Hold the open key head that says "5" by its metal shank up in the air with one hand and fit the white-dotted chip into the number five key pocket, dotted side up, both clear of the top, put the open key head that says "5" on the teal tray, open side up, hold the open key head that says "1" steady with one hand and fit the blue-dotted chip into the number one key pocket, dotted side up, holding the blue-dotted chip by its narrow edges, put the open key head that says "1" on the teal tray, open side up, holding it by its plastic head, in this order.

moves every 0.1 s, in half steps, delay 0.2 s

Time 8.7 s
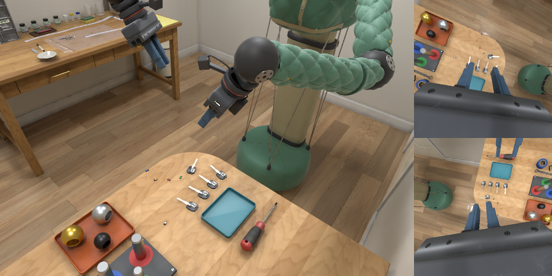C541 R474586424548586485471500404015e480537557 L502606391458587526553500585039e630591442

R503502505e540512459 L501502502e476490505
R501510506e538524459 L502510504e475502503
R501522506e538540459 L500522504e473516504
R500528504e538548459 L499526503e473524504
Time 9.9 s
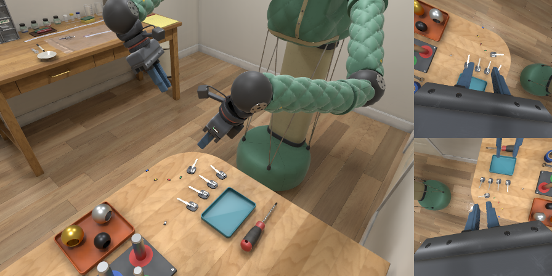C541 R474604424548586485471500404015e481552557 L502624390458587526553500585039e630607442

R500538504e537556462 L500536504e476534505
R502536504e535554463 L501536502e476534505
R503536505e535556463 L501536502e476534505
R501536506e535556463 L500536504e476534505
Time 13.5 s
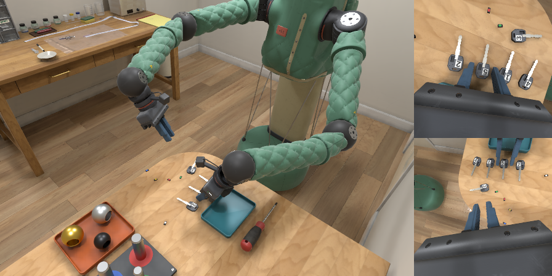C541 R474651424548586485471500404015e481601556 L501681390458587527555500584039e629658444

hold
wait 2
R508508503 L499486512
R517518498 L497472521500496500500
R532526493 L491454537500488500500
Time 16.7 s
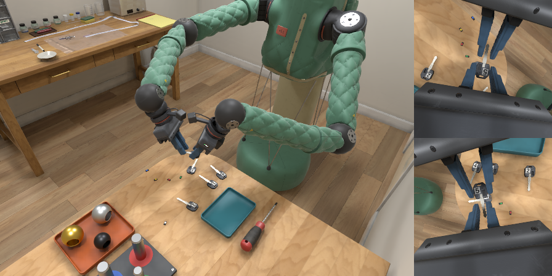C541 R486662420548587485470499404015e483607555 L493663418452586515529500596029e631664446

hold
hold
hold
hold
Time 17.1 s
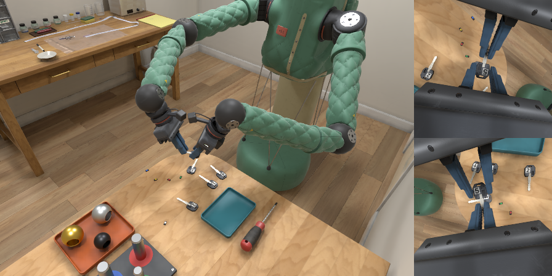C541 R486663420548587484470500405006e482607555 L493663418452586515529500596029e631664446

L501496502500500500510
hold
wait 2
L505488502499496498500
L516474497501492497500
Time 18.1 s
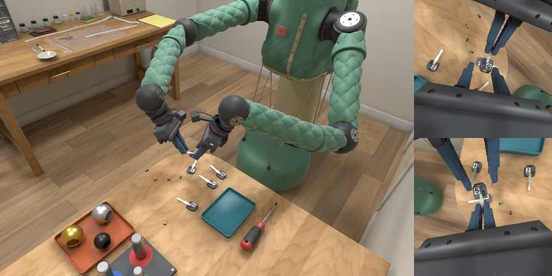C541 R486663420548587484470500405006e482607555 L497659414454588511520498598039e632662445

R519496531500498500500 L503518423499440489476
R525496543 L495516429498440492500
R528496544501498502500 L487518431497440493500
R522496536 L476518436496440495500
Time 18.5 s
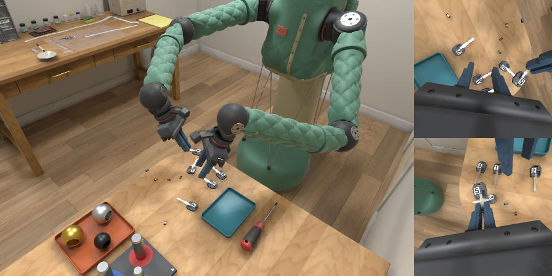C541 R488663423547587485470500405006e479606559 L499663398460591496483497599039e630659444

R516496523 L465518441493440499500
L455520444492438502500e419476521
L444518449491440504500e408468526
L439516452489440505500e397462534
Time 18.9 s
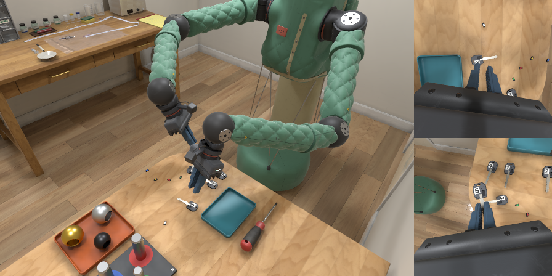C541 R493663431547587486471500404006e473606566 L493668382470592475438501578015e621655445

R502496504 L434516452488442508500
L432520446486446509500
L442520448488458508500
L463516460493478503500
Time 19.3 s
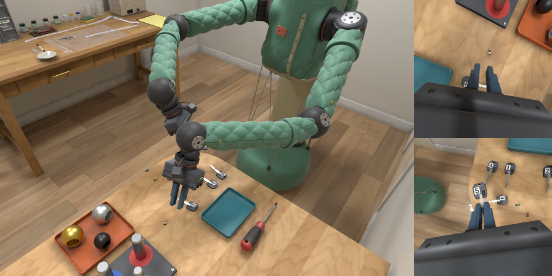C541 R493663431547587486471500404006e473606566 L480673370481589459411501545015e604649451

R502496504 L487508473496492502500
hold
L501496502
hold
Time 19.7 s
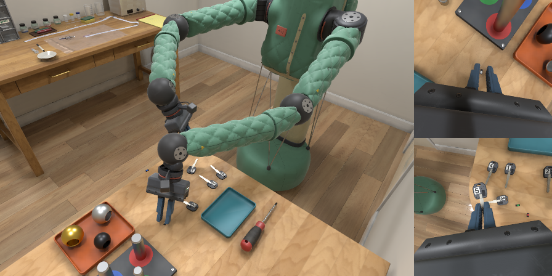C541 R493663431547587486471500404006e473606566 L473677361486587453405501530015e588639457

hold
hold
R501496502 L503496505
R502496499
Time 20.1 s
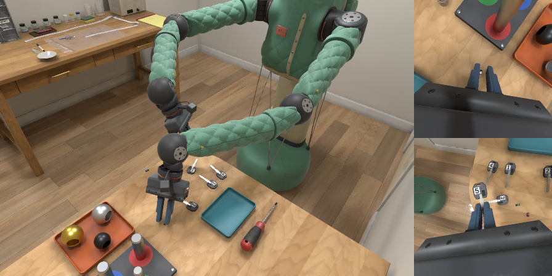C541 R493663431547587486471500404006e473606566 L472677361485587453405501531015e587638457

hold
hold
hold
L502508504
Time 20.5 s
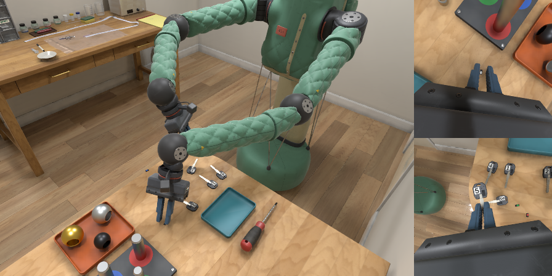C541 R493663430547587486471500404006e473606566 L473677361485587453405501531015e588639457

L502520504
L502522504
L502512504499500503500
R502496504 L504502503
hold
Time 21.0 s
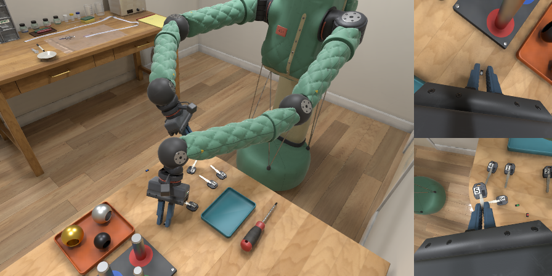C541 R493663430547587486471500404006e473606566 L473681361485587453405501531015e587640458

R501498502
hold
hold
L504500505
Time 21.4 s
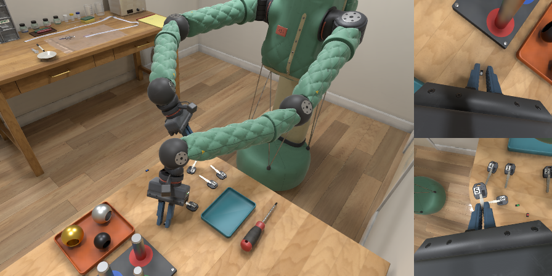C541 R494663431547587486471500404006e473606566 L472681361484586452405500531015e588641458

L504498505
L504496505
L504494505
hold
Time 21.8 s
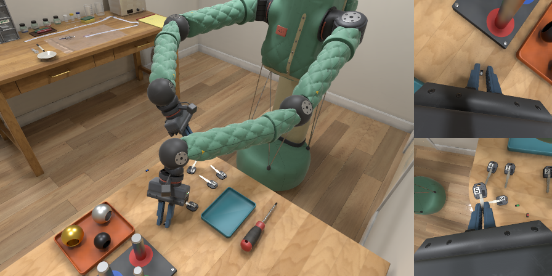C541 R494663430547587486471500404006e473606566 L472681361484586452405500531015e588641458

L503494505500498500500
hold
hold
hold
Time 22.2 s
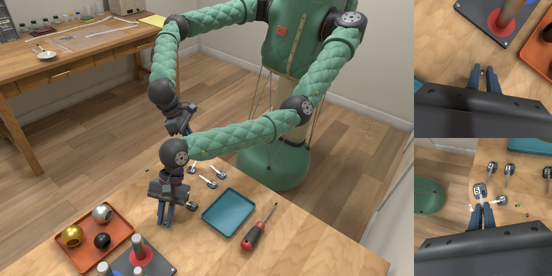C541 R494663430547587486471500404006e473606566 L473681361485587452405500530015e588641458

L503494505
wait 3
L502496504500500500485
hold
hold
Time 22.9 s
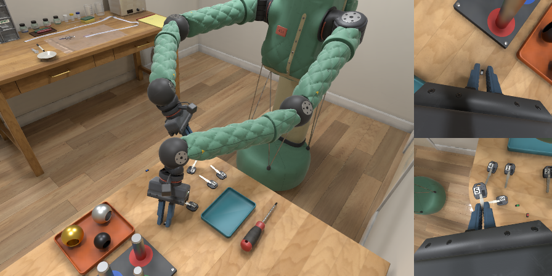C541 R494663430547587486471500404006e473606566 L473681362485587452405500530015e588641458

hold
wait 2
L502496504500500500510
L503498505
L503496505
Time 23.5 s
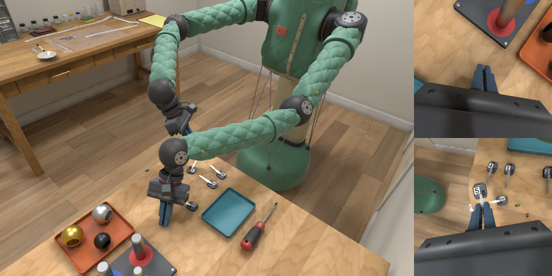C541 R494663430547587486471500404006e473606566 L473681361485587452405500530005e588641458

L502492504
L502492504
hold
hold
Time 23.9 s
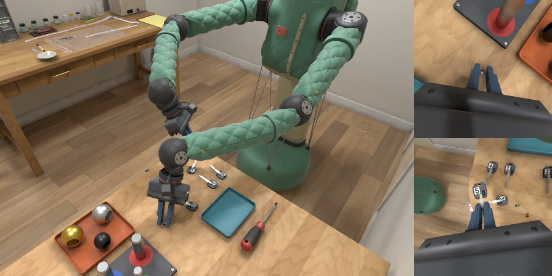C541 R494663430547587486471500404006e473606566 L473681361485587453405500530015e588641458

hold
hold
L502494504500500500485
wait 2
L503496505
hold
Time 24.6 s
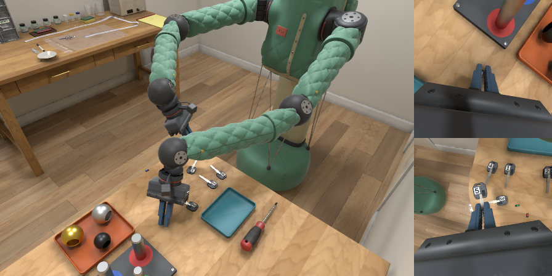C541 R494663430547587486471500404006e473606566 L473681361485587453405500530005e587640458

hold
hold
L502498504500500500515
hold
hold
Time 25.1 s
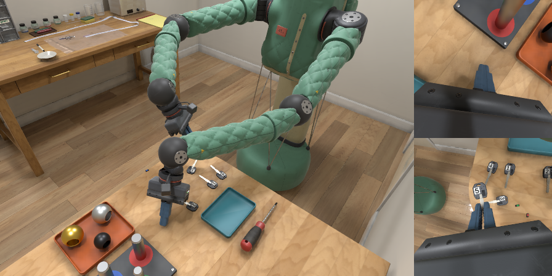C541 R494663430547587486471500404006e473606566 L473680362485587453405500530000e587640458

hold
L504494503
L504486503
L504478503
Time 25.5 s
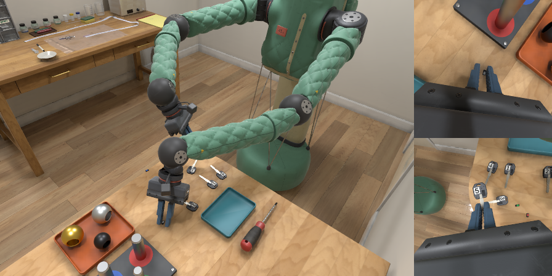C541 R494663430547587486471500404006e473606566 L473680362485587453405500530015e587640458

L503472505
L503476505
hold
hold
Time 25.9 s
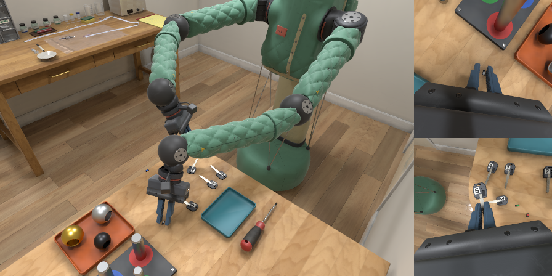C541 R494663430547587486471500404006e473606566 L473678361485587453405500530015e588639457

hold
hold
L496508506498504501500
L493518508498508501500
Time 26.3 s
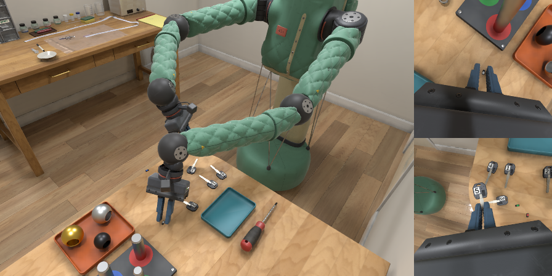C541 R494663430547587486471500404006e473606566 L473677361485587453405500530015e588639457

L495522507500506500500
L500514504
L503506505
hold
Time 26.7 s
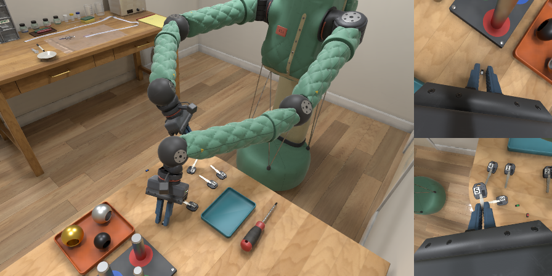C541 R494663430547587486471500404006e473606566 L471680362483587453406500533015e587640458

hold
hold
L502498504
L502496504
hold
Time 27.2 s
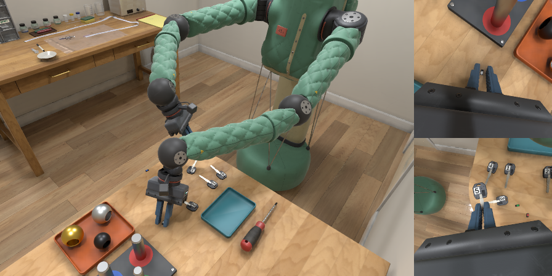C541 R494663430547587486471500404006e473606566 L471681362483586453406500533015e587641458

L504494503
hold
hold
L503494505
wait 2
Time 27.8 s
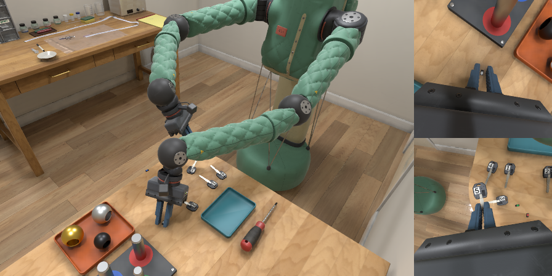C541 R494663430547587486471500404006e473606566 L471681362483587453406500533015e587640458

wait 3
L502496504
L502498504
L503496505
L503492505
hold
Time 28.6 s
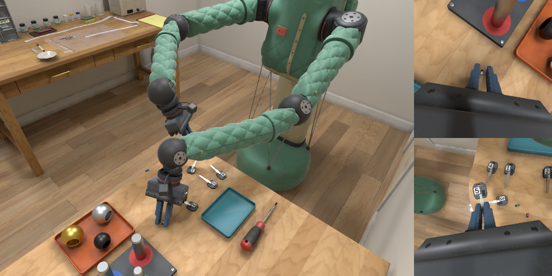C541 R494663430547587486471500404006e473606566 L471681362483587453406500533015e587640459

hold
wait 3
L504496503500502500485
hold
hold
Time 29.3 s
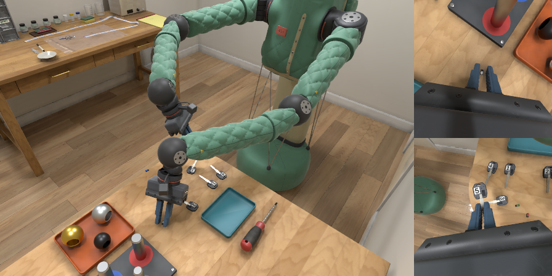C541 R494663430547587486471500404006e473606566 L471681362483587453406500533015e587640458

hold
hold
hold
L507482514500504500500
L514466529501510497500
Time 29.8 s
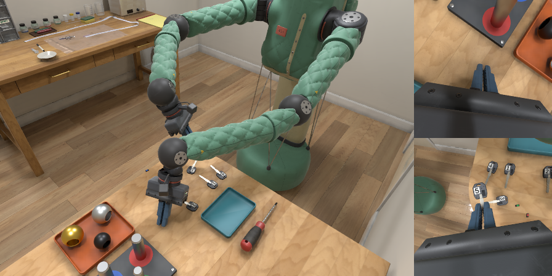C541 R494663430547587486471500404006e473606566 L471681362483587453406500534005e587641458

L524456546506526495500e530512483
L533452564509542491500e549520477
L539458572509552491500e555526476
L538466575510558493500
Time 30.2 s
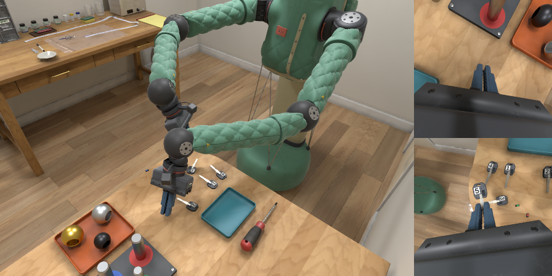C541 R494663430547587486471500404006e473606566 L475674369480588457411502546005e594645455

L537472571510560493500
L536474569509560496500
L536474569506562499500
L537474567504562500500
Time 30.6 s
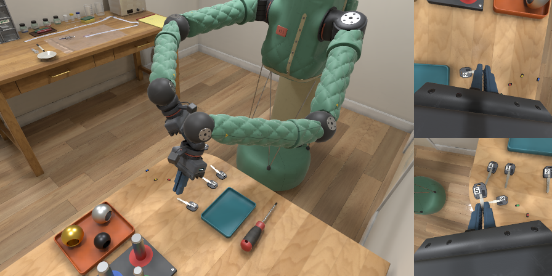C541 R494663430547587486471500404006e473606566 L482669382471591471434503575005e610652449

L535474568504560503500
L534474570503562505500
L537472571502560508500
L538472575501558511500
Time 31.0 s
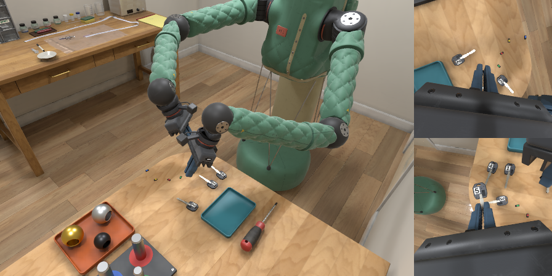C541 R494663430547587486471500404006e473606566 L490663398460591491477500597005e621657446

L542470582499558512500
L537474582499552512500
L515490559500532509500
L491508536502516504500
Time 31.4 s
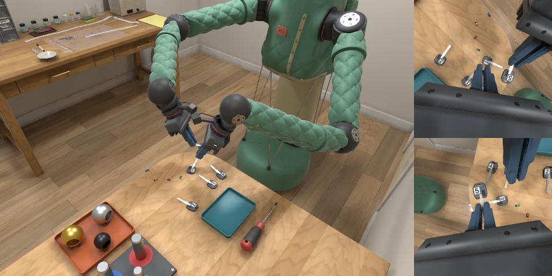C541 R494663430547587486471500404006e473606566 L499658413453588508519501598005e632661444

L486508518
L493502508
hold
L502496504
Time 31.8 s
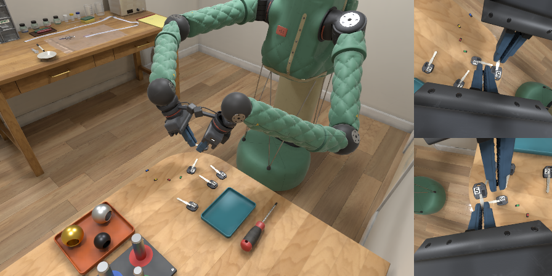C541 R493663430547587486471500404006e473606566 L498659420452587514529501596005e634664445

hold
hold
L500498513499500503500
L500500527
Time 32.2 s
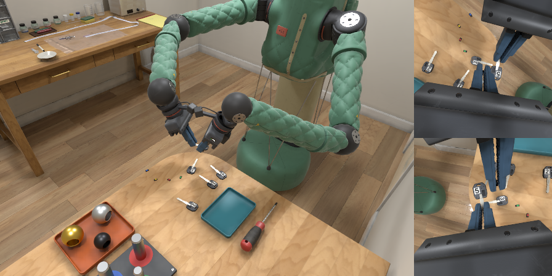C541 R494663430547587486471500404006e473606566 L498659420452587514529501596005e634664445

L499502534499502503500
L499500534
L500504527501502502500
L499506516
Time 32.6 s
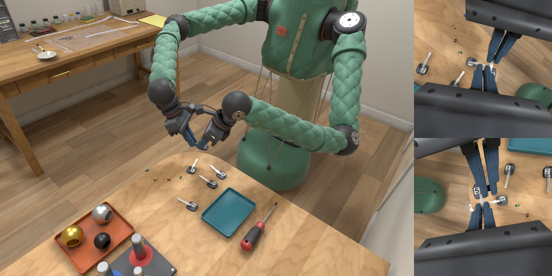C541 R494663430547587486471500404006e473606566 L498660425451586514530502595005e635666446

hold
hold
hold
L502498504
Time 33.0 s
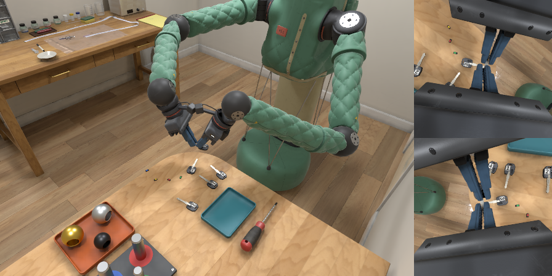C541 R494663430547587486471500404006e473606566 L498661427450586514531502595005e635668447

L499500503
L498500501500496500500
L498498501500494500500
L502498504500494500500
L502498504501498502500
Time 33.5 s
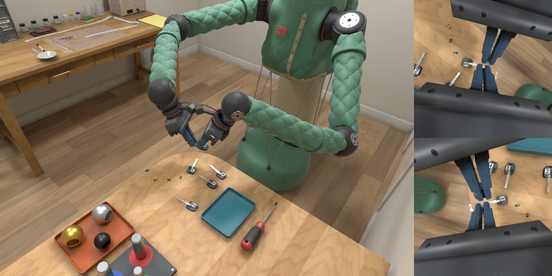C541 R494663430547587486471500404006e473606566 L498661427450586514530502595005e635668447

L500498504501508502500
L499498503501514502500
R499494503499500498500 L499498503499512503500
L502498504500504504500
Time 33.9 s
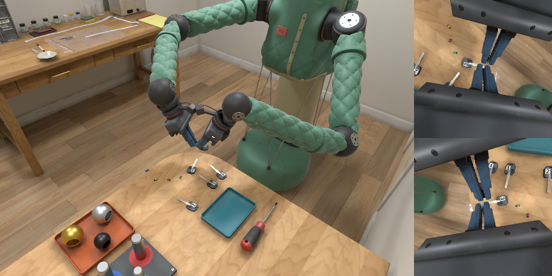C541 R494663430547587486471500404006e473606566 L498662427450585515531501595005e636669447

L502498504502496504500
L499498503501494502500
hold
L499498503501498502500
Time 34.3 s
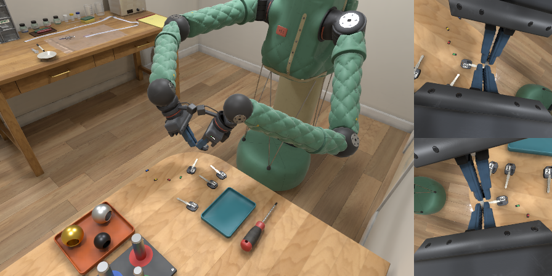C541 R494663430547587486471500404006e473606566 L498662427447583517532501595005e637670448

hold
hold
hold
L500498504497500499510
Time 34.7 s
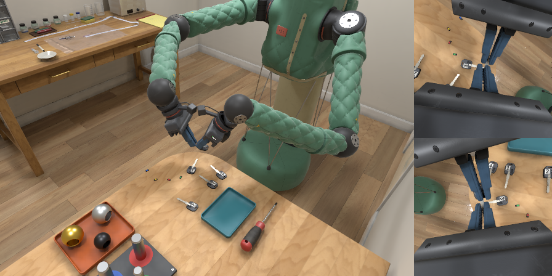C541 R494663430547587486471500404006e473606566 L498662427446583516531501595005e637670448

L500498504498500501506
L499498503500500500500
hold
L502494504499500498528
L509488505498498496500
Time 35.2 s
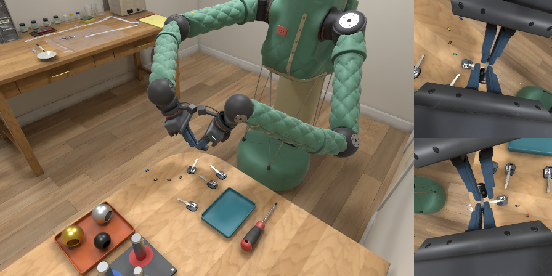C541 R494663430547587486471500404006e473606566 L498662427446583516531502595011e637671448

L514484506499498494500
L519486507498498492500
L516490506498498492500
hold
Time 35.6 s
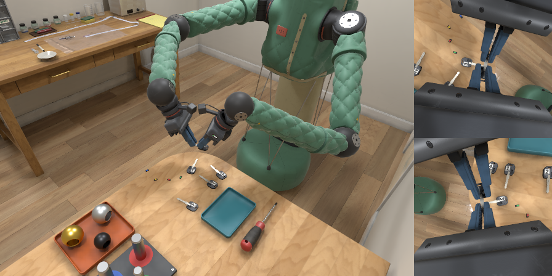C541 R494663430547587486471500404006e473606566 L499661428449584515530501595011e637669447

hold
hold
hold
hold
